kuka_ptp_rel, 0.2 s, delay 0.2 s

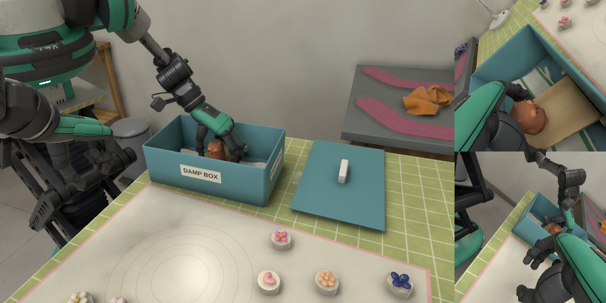R joints 46 45 -34 114 93 -92 -51, 398 -116 161, 0 0 -100, -24 97 0, 32, tips 15 23 124, 24 70 125, 6 70 125, -10 40 66, -21 39 59. L joints 12 37 -29 129 4 -89 55, 431 179 43, 0 0 -100, -97 -24 0, 78, tips 14 -1 125, 23 -94 126, 6 -94 125, -10 -43 56, -22 -41 51. Torso joints 227. Base. Camera 848 -298 458, -53 66 -53, 80 60 -5

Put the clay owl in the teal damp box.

L: PTP_REL {A1 1.63, A2 -0.28, A3 1.07, A4 2.03, A5 1.60, A6 -3.43, A7 -1.00}
L: GRIP(81.2)
L: SET_thumb({thumb_x 1.0, thumb_y -2.4, thumb_z 0.0})
L: SET_index({index_x 0.1, index_y 2.1, index_z 0.0})
L: SET_middle({middle_x 0.0, middle_y 3.2, middle_z 1.0})
L: SET_ring({ring_x 0.1, ring_y 2.8, ring_z 11.0})
L: SET_little({little_x 0.6, little_y 2.0, little_z 7.9})
